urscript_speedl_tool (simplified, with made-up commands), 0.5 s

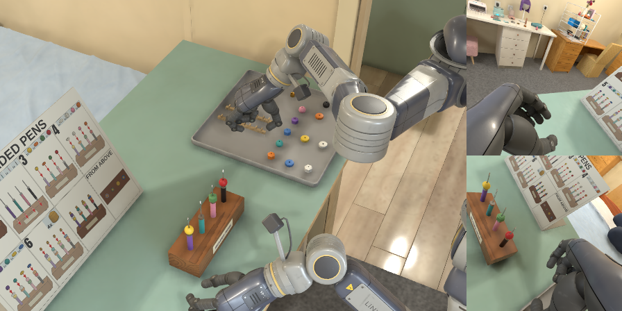R 46 934 1037, 4 100 2, -99 4 -11, 32, tips 16 13 112, 16 76 108, 6 44 74, -10 40 66, -21 39 60. L -59 952 628, -68 57 46, 56 0 83, 25, tips 15 -27 124, 21 -66 125, 4 -67 125, -12 -67 122, -27 -69 109. Base. Camera 1111, 0 70 72, 100 0 0

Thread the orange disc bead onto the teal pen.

right: speedl(in_tool([-0.152, -0.142, 0.109, -0.03, 0.01, 0.05]), a=5)
right: rq_move(203)
right: set_thumb([0.000, 0.011, -0.003])
right: set_index([0.001, -0.010, -0.002])
right: set_middle([0.000, 0.000, -0.002])
right: set_ring([0.000, 0.000, 0.000])
right: set_little([0.000, 0.000, -0.002])
left: speedl(in_tool([0.000, 0.001, 0.001, 0.00, 0.00, 0.00]), a=5)
left: rq_move(189)
left: set_thumb([0.000, 0.000, 0.000])
left: set_index([0.000, 0.000, 0.000])
left: set_middle([0.000, 0.000, 0.000])
left: set_ring([0.000, 0.000, 0.000])
left: set_little([0.000, 0.000, 0.000])
set_base([0.000, 0.000, 0.000])
